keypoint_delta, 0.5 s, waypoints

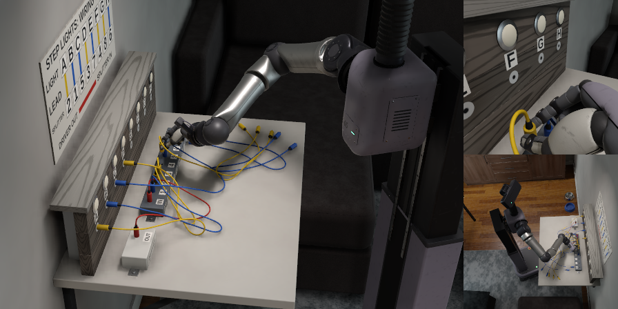R -171 1116 1671, -77 64 -3, -5 -1 100, 2, tips 11 29 104, 13 50 105, 6 38 53, -9 36 47. Base. Camera 1213, 1 57 82, 100 -2 0

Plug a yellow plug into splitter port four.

R501527498497498507498498498t501506499i501495499m500499502r500500502 B500500500
